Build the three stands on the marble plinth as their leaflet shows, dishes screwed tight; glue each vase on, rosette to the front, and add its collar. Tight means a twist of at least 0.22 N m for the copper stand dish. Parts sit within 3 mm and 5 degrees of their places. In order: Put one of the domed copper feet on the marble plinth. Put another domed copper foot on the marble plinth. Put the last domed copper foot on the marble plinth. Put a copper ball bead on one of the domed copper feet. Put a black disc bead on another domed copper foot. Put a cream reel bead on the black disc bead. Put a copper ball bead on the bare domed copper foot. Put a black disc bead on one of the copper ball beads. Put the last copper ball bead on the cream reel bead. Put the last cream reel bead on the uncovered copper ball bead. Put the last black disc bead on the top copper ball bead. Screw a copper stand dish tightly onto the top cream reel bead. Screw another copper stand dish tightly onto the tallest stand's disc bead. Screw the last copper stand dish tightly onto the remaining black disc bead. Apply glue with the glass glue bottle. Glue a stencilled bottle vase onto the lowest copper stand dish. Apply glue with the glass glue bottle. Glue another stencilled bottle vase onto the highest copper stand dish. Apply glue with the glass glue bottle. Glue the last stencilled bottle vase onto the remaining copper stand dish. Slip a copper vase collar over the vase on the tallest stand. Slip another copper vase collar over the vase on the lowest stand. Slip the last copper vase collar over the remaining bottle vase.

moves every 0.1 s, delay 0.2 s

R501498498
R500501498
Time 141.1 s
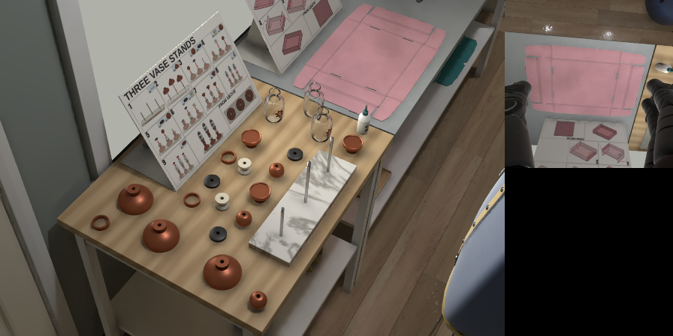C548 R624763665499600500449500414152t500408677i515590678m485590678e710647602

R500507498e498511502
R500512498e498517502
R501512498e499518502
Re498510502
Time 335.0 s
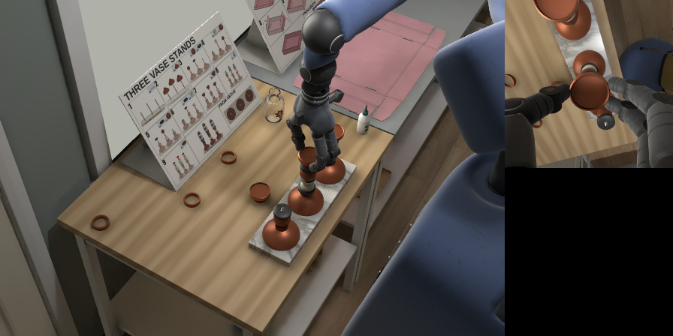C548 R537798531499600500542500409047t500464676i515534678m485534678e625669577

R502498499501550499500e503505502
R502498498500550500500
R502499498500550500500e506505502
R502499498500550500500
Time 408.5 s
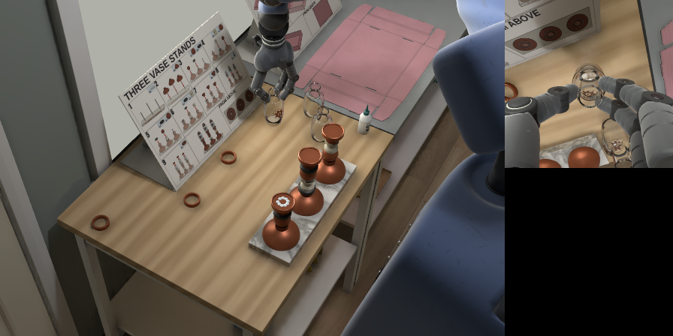C548 R519820610503600501584497554024t500475676i515522678m485521678e613691581

R495456480500498500500
R491453466500496500500i500494498m500495498e499474495
R488458453500495500500t500508497i500493498m500494498
R485464444500494500500
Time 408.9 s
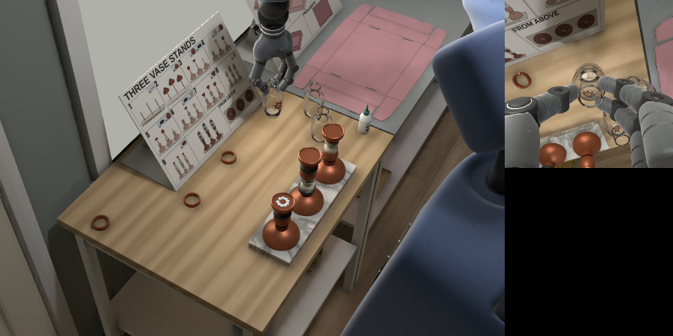C548 R517805603502600502582497557023t500476676i515522678m485521678e616682580

R485467441499493499500
R487469440499493499500
R490470438499493499500
R495473436499493499500e490483494
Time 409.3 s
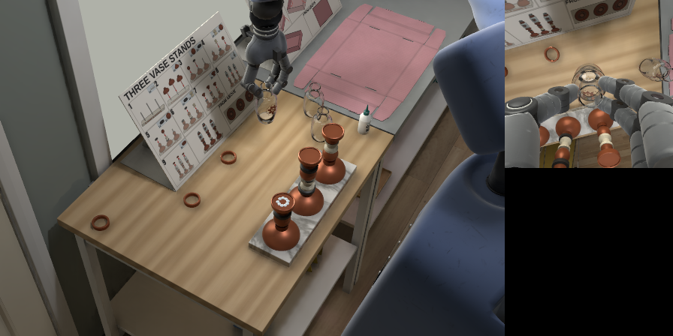C548 R511791579502600502577497564023t500476676i515522678m485521678e613674578

R498475435499493500500e492483494
R502478435499493500500e491474490
R507482436499493499500e490471488
R512486435499493499500e492477490
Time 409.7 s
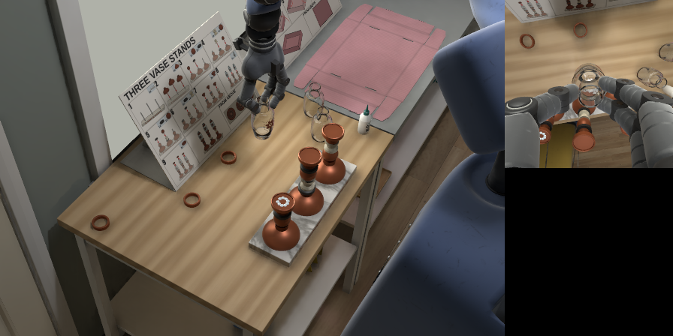C548 R510781553501600503570497572023t500476676i515522678m485520678e610665574

R516490434499493499500e493488494
R520493435499492500500e494482491
R525497436499492499500e492476488
R527499438498493499500e492481490
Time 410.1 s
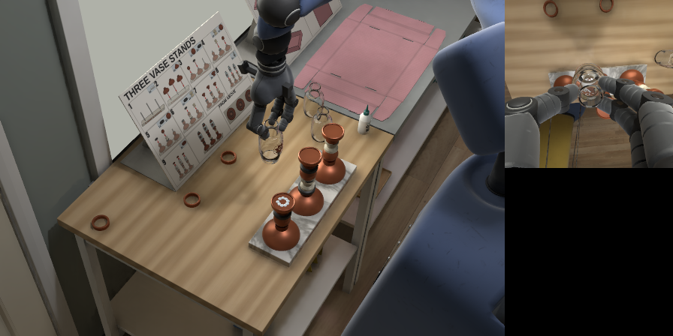C548 R516777527501600504562497579023t500476676i515522678m485520678e606655570

R527501442498493499500e491492494
R524502451499494499500e490497497
R518502464499496499500e492500498
R511501476e496501500
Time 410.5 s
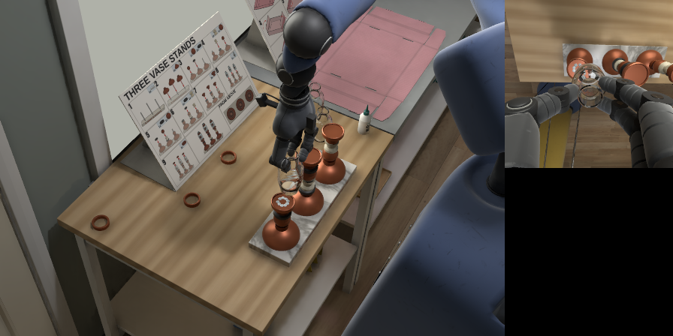C548 R527777504501600504554496584023t500476676i515522678m485520678e600648565

R505500488499499500500e501503502
R501499495499499500500e504503503
hold
hold
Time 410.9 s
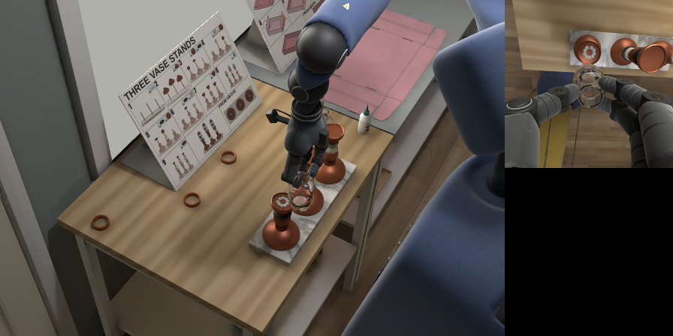C548 R530778498501600503552497586023t500476676i515522678m485521678e598648565

hold
hold
R500499498
hold
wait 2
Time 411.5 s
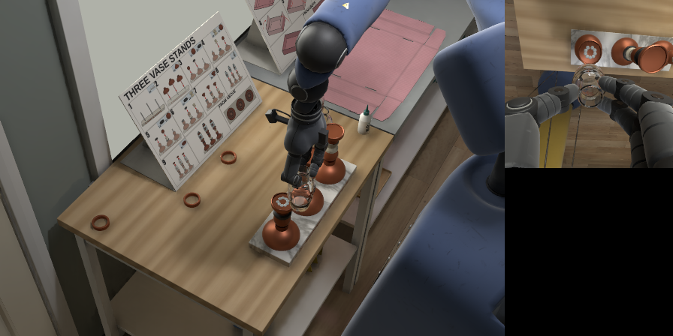C548 R530778498501600502552497586023t500476676i515522678m485521678e598648565

R492500503
R484501508
R480501511
R482501510
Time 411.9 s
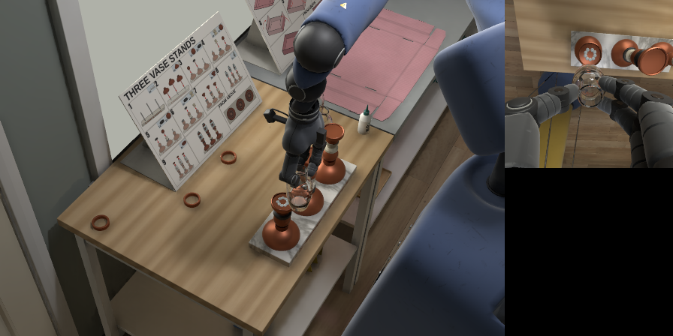C548 R527779499501600502552497586023t500476676i515522678m485521678e597649565

R487502506
R493503502501499501500
R497504500
R500505499e499503501
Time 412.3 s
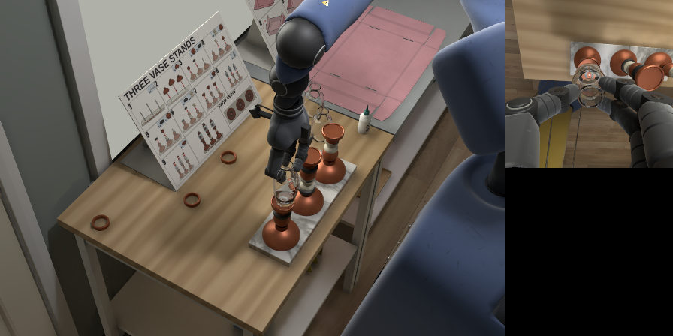C548 R521780503501600502551497586023t500476676i515522678m485521678e595651565

R500504498
R500502498
R500502498
R500502499
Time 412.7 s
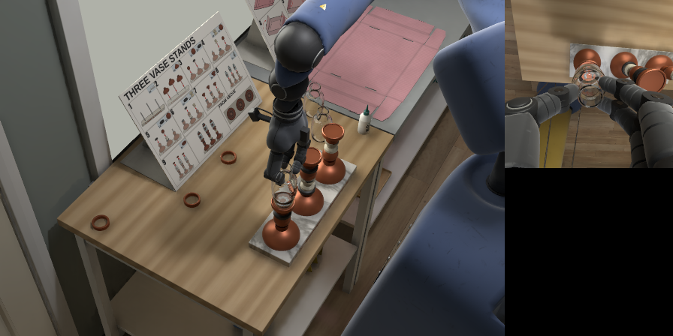C548 R521782503501600503551497586023t500476676i515522678m485521678e593652565

hold
hold
R500500498
hold
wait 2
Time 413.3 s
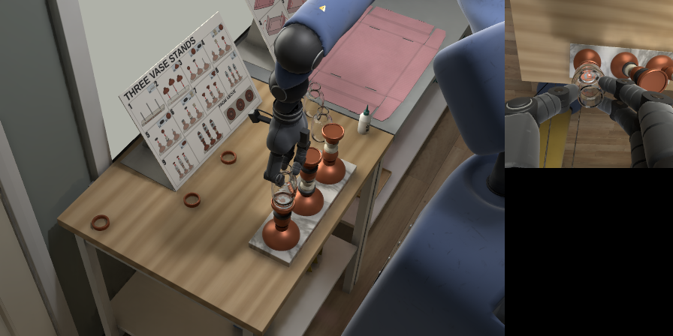C548 R521783503501600503551497586023t500476676i515522678m485520678e593652566

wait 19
Ri500492497
hold
hold
hold
hold
hold
hold
hold
hold
R500499499
R500498499
R500497498
R500497498
hold
R500497498
hold
hold
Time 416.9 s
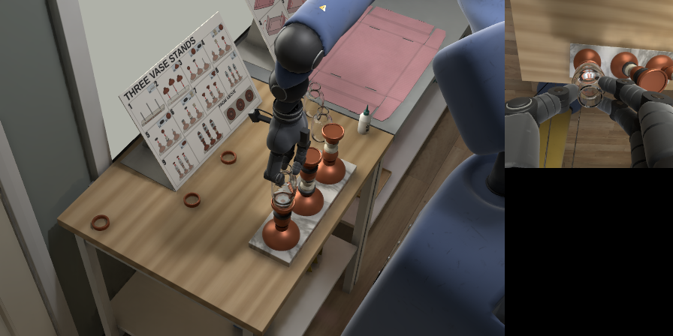C548 R521783503501600503551497586023t500476676i515522678m485520678e594652566

hold
hold
R500501499
R500502499
hold
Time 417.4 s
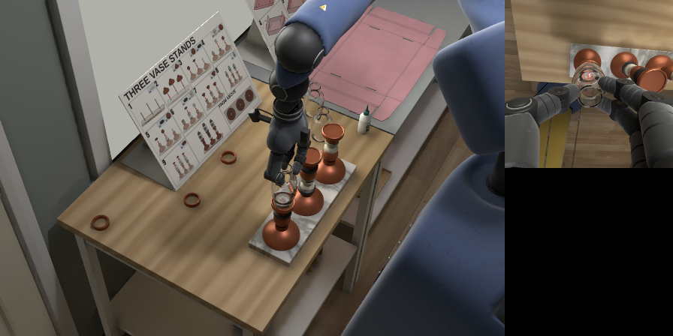C548 R521782503501600503551497586023t500476676i515522678m485520678e594652566

R500500498
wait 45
R500499498
R500498498
R500497498
hold
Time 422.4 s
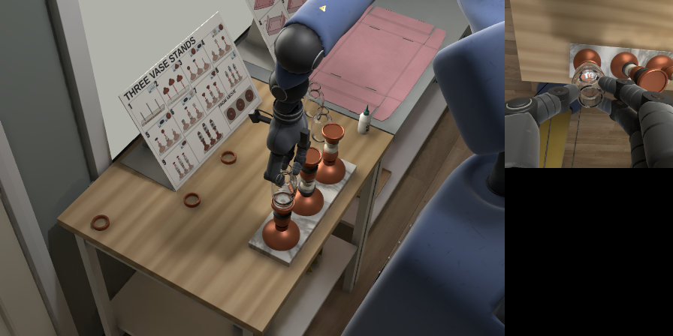C548 R521783503501600503551497586023t500476676i515522678m485520678e593652566

R500497498
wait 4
Rt500504499i500496499m500497499
R500496498t500501500i500499500m500499500
Rt500499500i500501500m500502500
R500494499t500497500i500503500m500503500
R500484500t500496500i500504500m500504500
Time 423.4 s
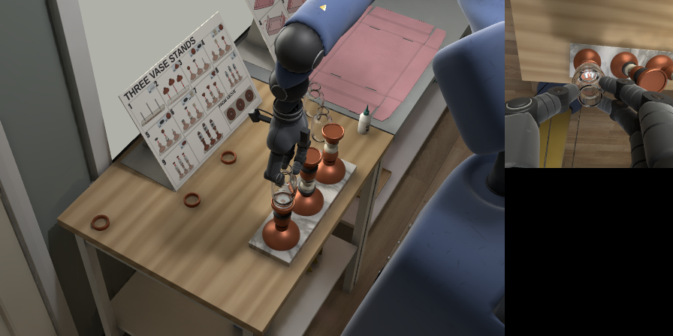C548 R521782503501600503551497586025t500475676i515523678m485522678e594652566

R502475503499502500500t500492500i500508500m500510500e519485497
R510476513495508500500t500490500i500510500m500512500e542487503
R518482525490514500500t500493500e565503514
R524492533487518501500e577522521
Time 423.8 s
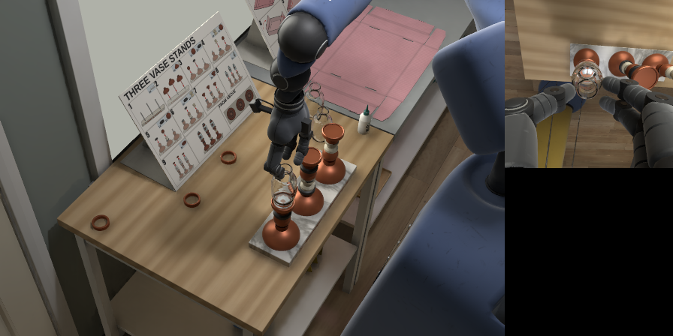C548 R522775506501600500555499584042t500466677i515531678m485531678e602646565

R526504537486519501500e577537523
R525513537486520501500e574542519
R525517538486521501500e573544514
R527518539486523500500e572543508
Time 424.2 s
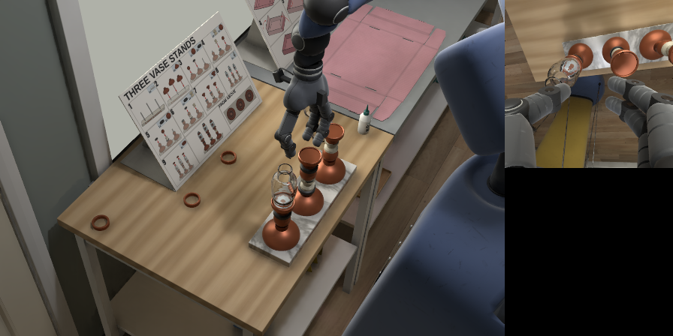C548 R533775521496598481575516564049t500463677i515535678m485535678e634659573

R530519542485524500500e574546503
R532520546484525500500e572545497
R535522548484527500500e571545492
R535523550485528499500e564541488
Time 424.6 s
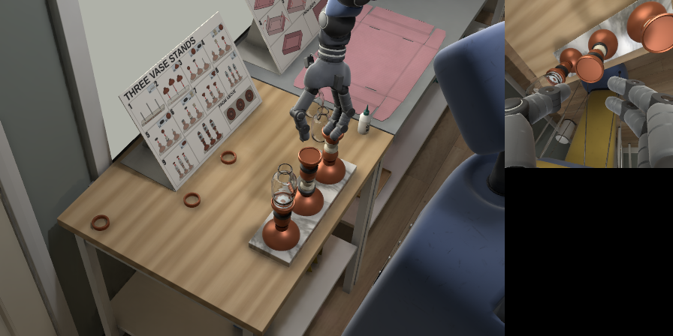C548 R545784539486591462591527530050t500463677i515535678m485536678e664677575

R536524550485528498500e558539486
R536523551485528498500e551535484
R536523550486529498500e547531482
R536523550487529497500
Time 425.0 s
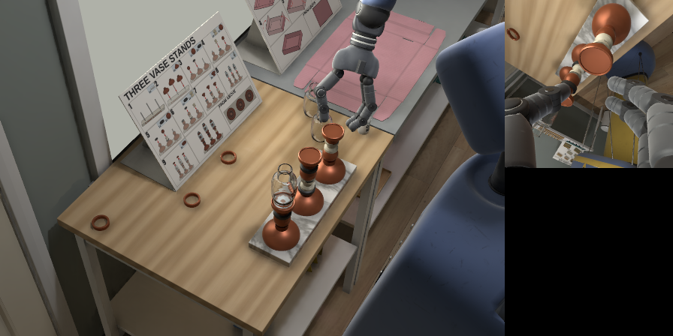C548 R558792558472583451596527491050t500463677i515535678m485536678e683689571

R536522550488528497500
R536523550489528497500
R536523550489528496500
R536523550490528496500
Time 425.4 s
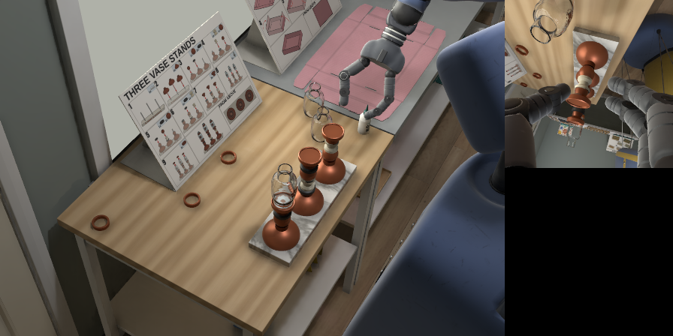C548 R575803582452573452581516444050t500463677i515535678m485536678e704703561

R533525547492527496500
R529531540494524496500e511508491
R522535530496518497500e504507498
R511532516498510498500e496509502
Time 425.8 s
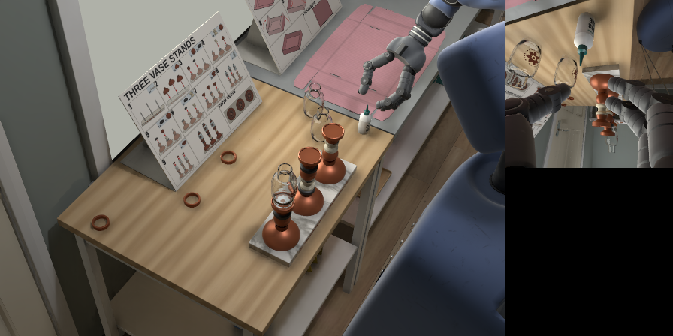C548 R588813601441570461558504419050t500463677i515535678m485536678e711708557

R504526505
R499512500
hold
hold
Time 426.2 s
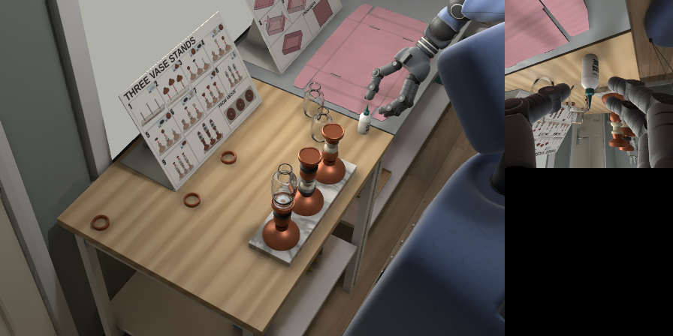C548 R593826608438570466548499412050t500463677i515535678m485536678e710712557

R500498498
hold
hold
hold
R499498499
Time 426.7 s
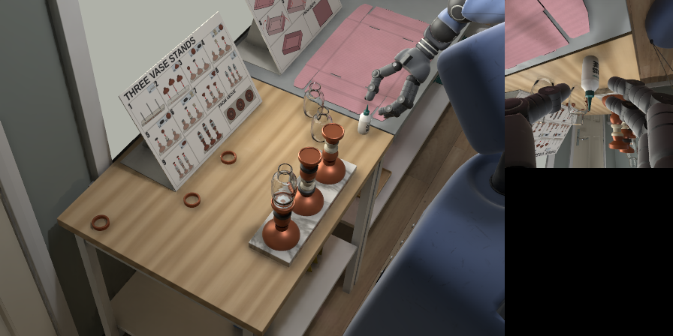C548 R593826608438571466548500412050t500463677i515535678m485536678e711712557

hold
hold
R499500498t500501500i500499500m500499500
R494507495i500498500
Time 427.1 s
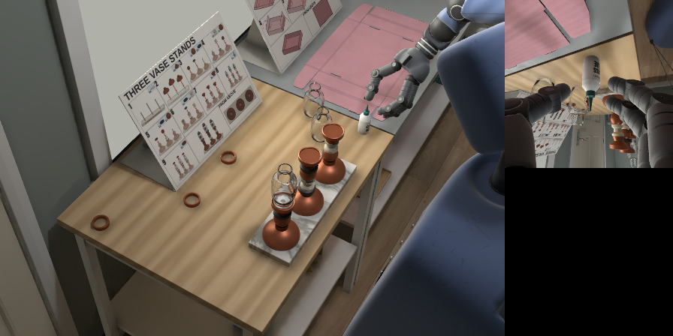C548 R593826608438571466548500412050t500463677i515535678m485536678e711712557

R488515492t500505499i500496499m500496499
R486518491t500501500i500499500m500499500
R487518492t500504499i500497499m500496499
R489515493t500501500i500499500m500499500
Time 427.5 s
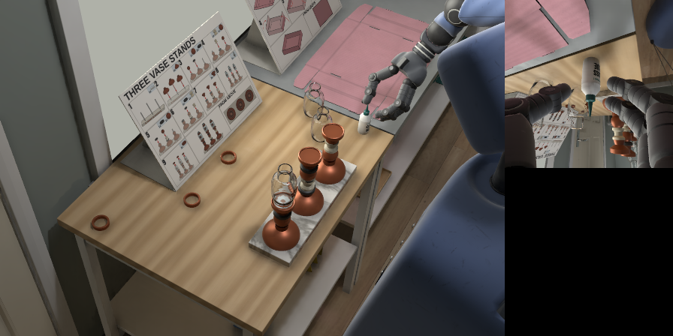C548 R589831606438571466548499412045t500466676i515533678m485533678e707713559

R491513493t500504499i500496499m500497499
R495507495t500500501i500499500m500499500
R498502497t500499501i500501501m500500501
Ri500502501m500501501
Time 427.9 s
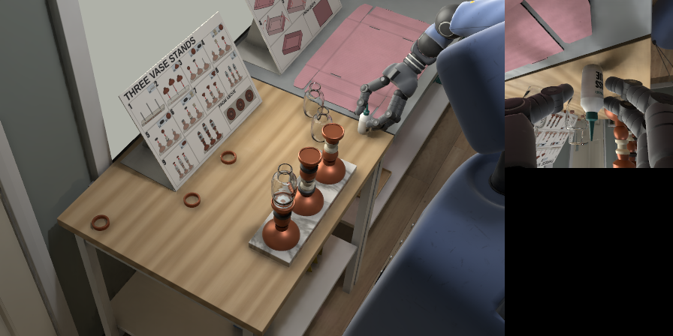C548 R585838604438571466548499412040t500468676i515530677m485531677e704715561

hold
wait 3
R500497499
hold
hold
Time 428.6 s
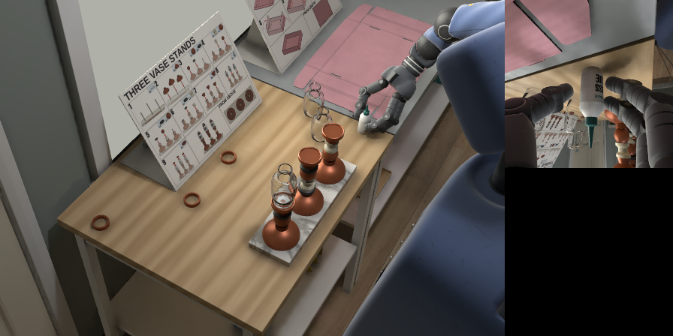C548 R585838604438571466548500412042t500467677i515532678m485532678e704715561

hold
Rt500505500i500495500m500495500
hold
Rt500505500i500495500m500495500
Rt500505500i500495500m500495500
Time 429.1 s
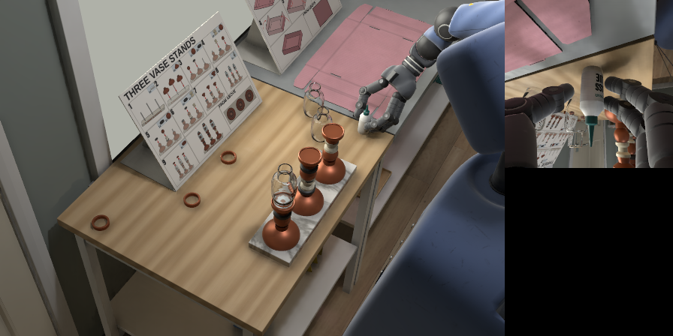C548 R585838604438571466548500412035t500470677i515528678m485529678e705715561

Rt500505500i500495500m500495500
Rt500505500i500495500m500495500
Rt500501500i500499500m500499500
Rt500504499i500497499m500497499
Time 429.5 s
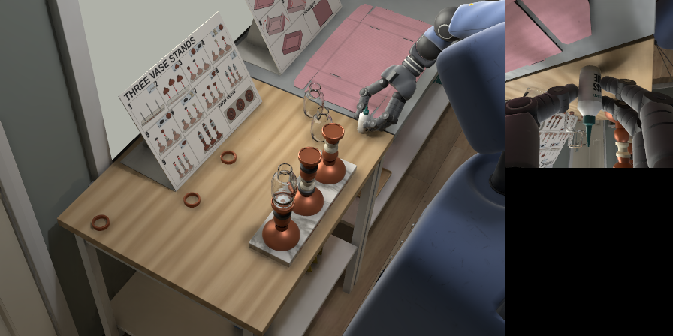C548 R585838604438571466548500412026t500475677i515524678m485524678e705715561

R500499498t500507497i500495498m500495498
Rt500509496i500493497m500493497
R500491498t500509497
R500477498t500509497i500493498m500493498
R496461493497503499500
R491450485491508498500
R485448478483514496500
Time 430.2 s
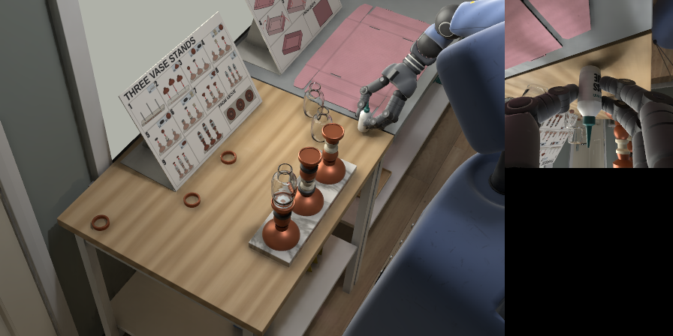C548 R585832603438571466547499412025t500476676i515523678m485523678e708713559

R480453471475520494500e511496493
R476459466470524493500e510497492
R475464465468524493500
R476467464468522493500
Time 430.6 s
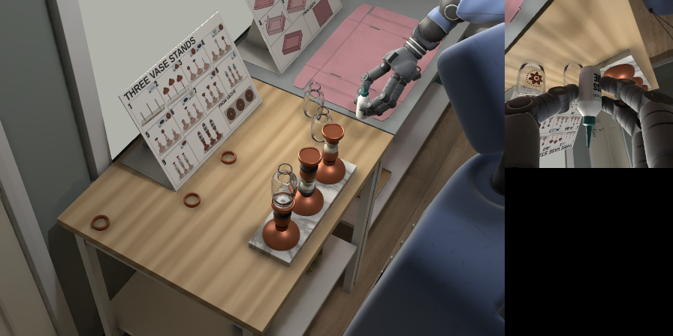C548 R578813593434565463524472407025t500476676i515523678m485523678e714711554

R477470464467521493500
R477471465467521493500
R477474464466520492500
R476476464465518492500
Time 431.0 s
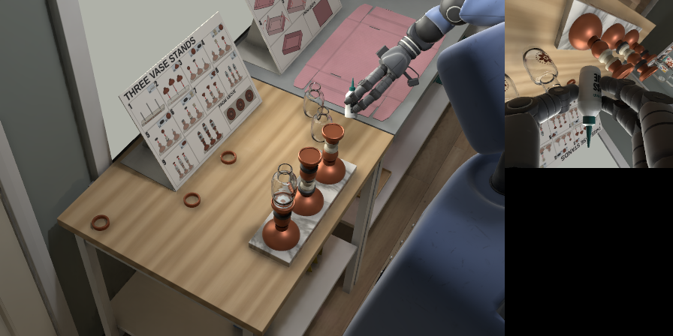C548 R568799579427554458491432427025t500476676i515523678m485523678e718713551

R475478464463517491500
R475480464463517491500
R476481464463517491500
R476484463462515490500
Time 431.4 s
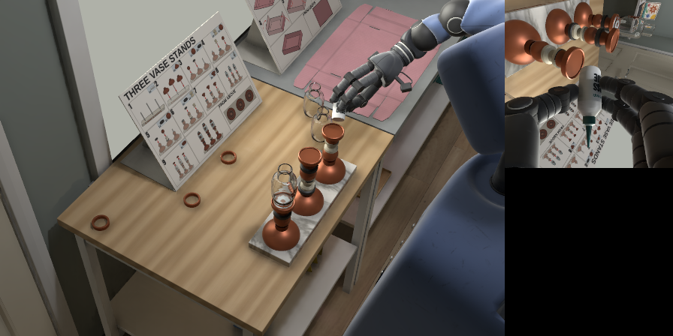C548 R559791567423544454469411468025t500476676i515523678m485523678e719713550

R475486462459513490500
R474488462458512490500e490504509
R474490462457512489500
R474492461457511489500
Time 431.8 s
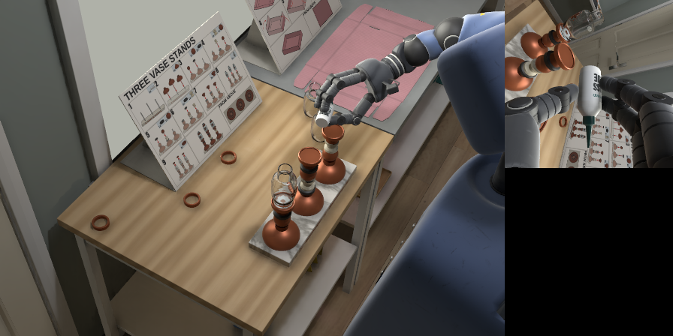C548 R547783550417527451453418533025t500476676i515523678m485523678e717716552

R474495460455508489500
R476497464456506489500
R479501468458505489500e478515514
R484506476469504492500
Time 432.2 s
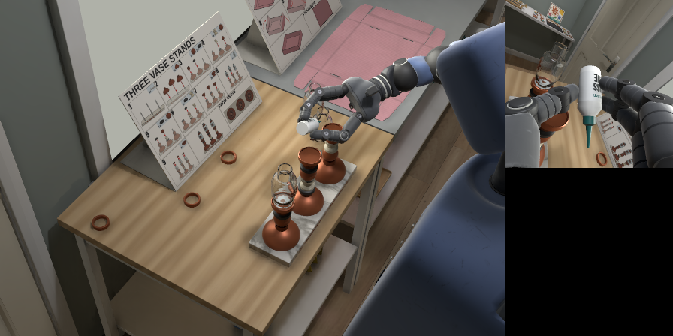C548 R536780534414510450450463579025t500476676i515523678m485523678e709720558

R489510482483503496500
R494509488
hold
R499500498500500501500
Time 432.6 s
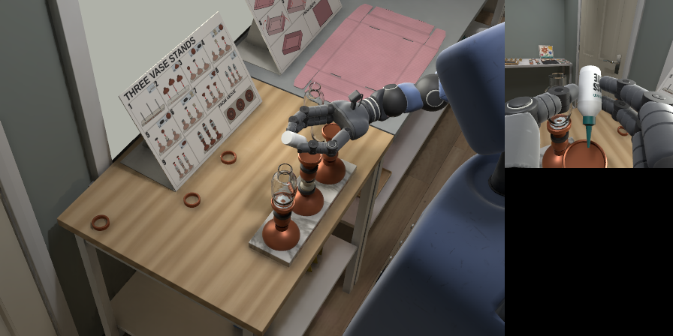C548 R530782527412501452452499588025t500476676i515523678m485523678e704724561

hold
hold
R500501497
R500505495
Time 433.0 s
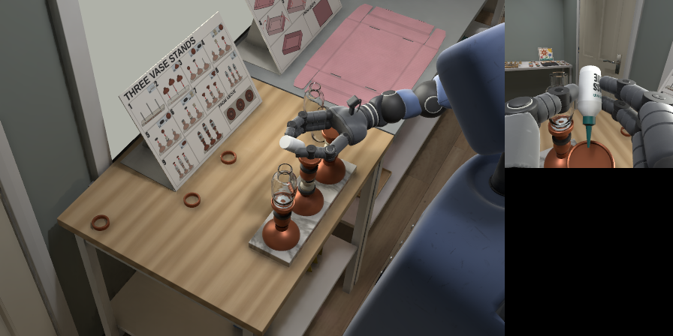C548 R529784525412500453453500588025t500476676i515523678m485523678e702725562

R499508494
R499509494
R501506496
R504502498
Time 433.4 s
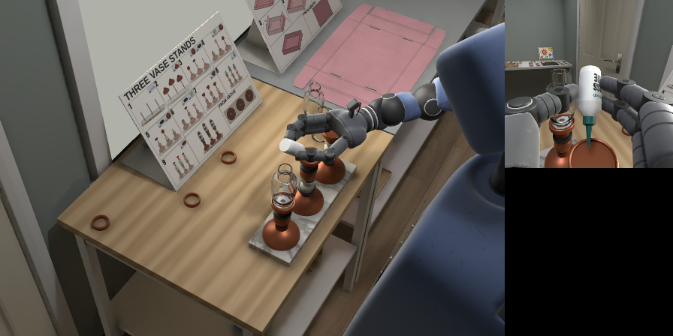C548 R529786524412500452452500588025t500476676i515523678m485523678e701727563

R506500500500500499500
R508499502
R507498506
R504499508
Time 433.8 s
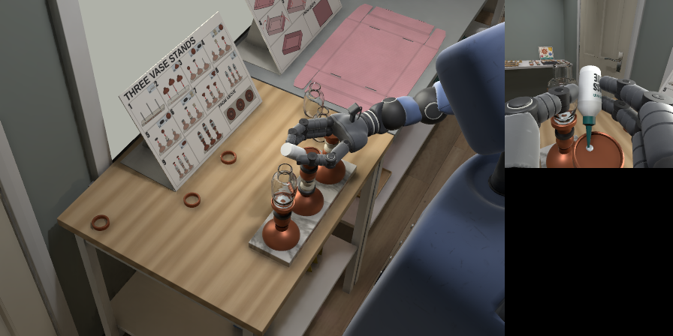C548 R531788524412500453453500588025t500476676i515523678m485523678e703726561

R499499509
R495499509
R492499506
R490499501
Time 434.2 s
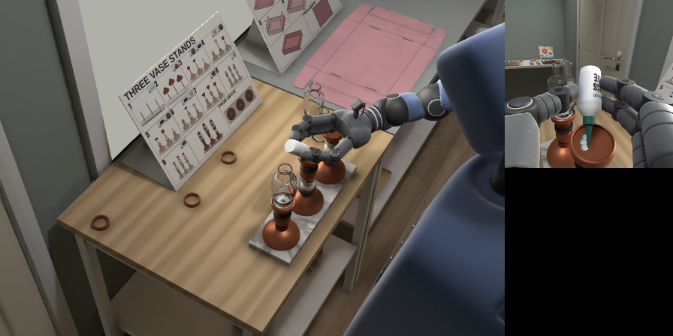C548 R532788527412500452452500588025t500476676i515523678m485523678e704726561

R490499497
R491498494e491502504
R494498492e493500503
R496498489
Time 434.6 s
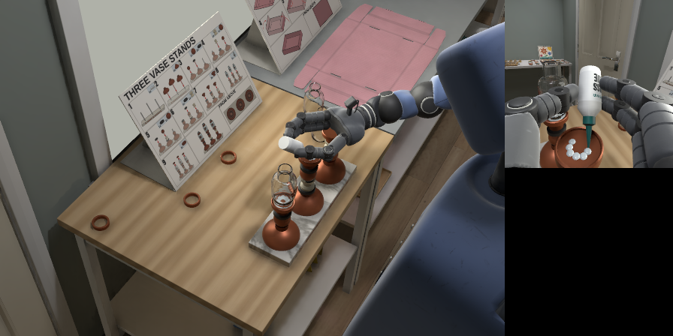C548 R529788529412500452452500588025t500476676i515523678m485523678e700727563

R500499488
R504499488
R506496492
R505493495
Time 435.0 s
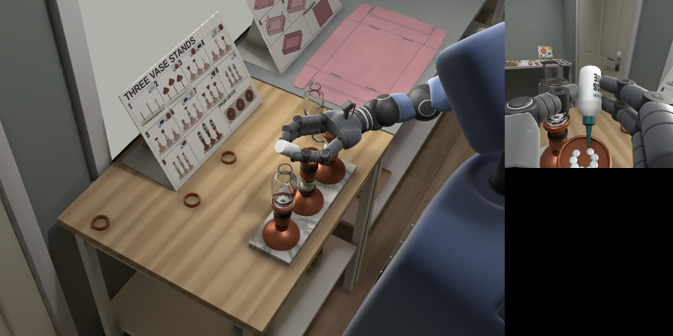C548 R527788525412500452452500588025t500476676i515523678m485523678e699727563

R503493497
hold
hold
R501498499501499501500
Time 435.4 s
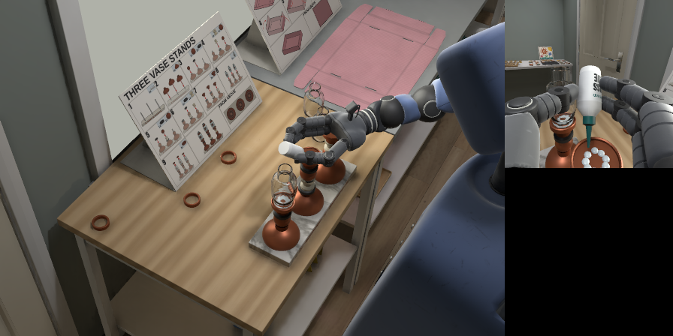C548 R529786524412500453453500588025t500476676i515523678m485523678e701726562

R507496503507499502500
R515495507516499504500
R526496513528498507500
R534499518537496509500
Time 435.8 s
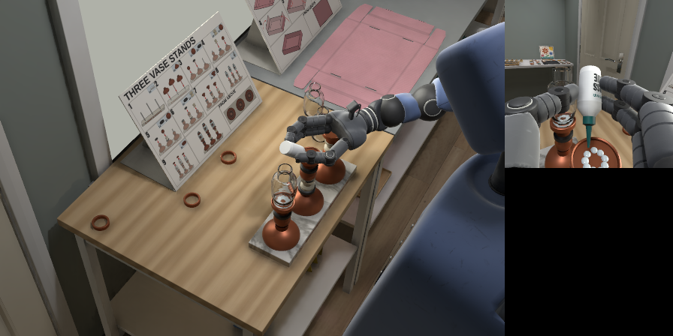C548 R531786525412502452452493587025t500476676i515523678m485523678e705724560

R538501522542495510500
R538503524543494510500
R537506526543491510500
R536508528543489510500
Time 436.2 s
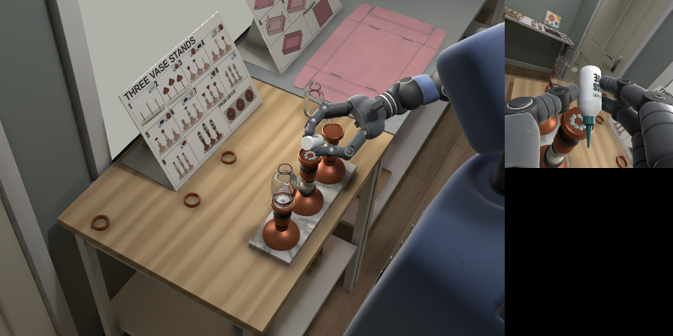C548 R543786532413514452452451573025t500476676i515523678m485523678e716719553

R533511530543488510500
R532512531543487509500
R529515533542485509500
R527517534540482508500
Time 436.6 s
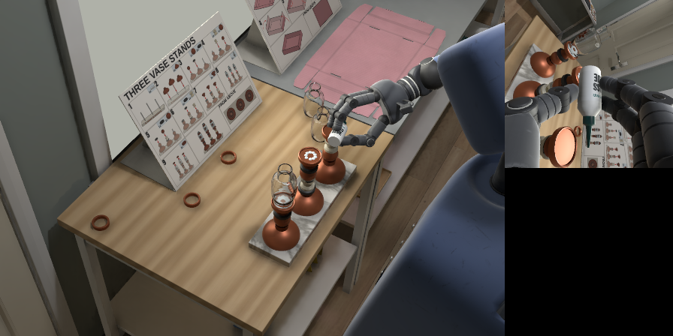C548 R560791545417532455457411515025t500476676i515523678m485523678e729715541

R524520537539481508500
R522522538539481508500
R520524539537479508500
R518526540535478507500
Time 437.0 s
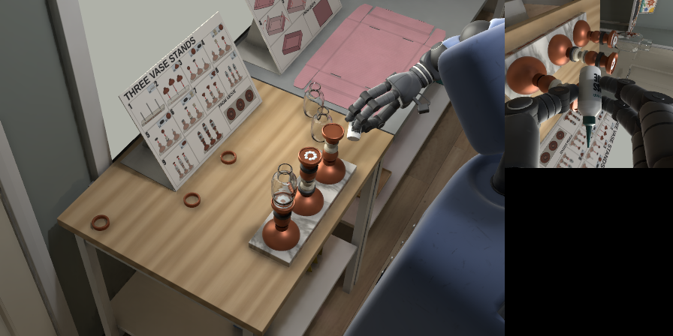C548 R572799560422547459473415454025t500476676i515523678m485523678e729714541

R515530543534477507500
R513533545534476507500e477500521
R511535547533475506500e472500525
R509536549531474506500e466501529
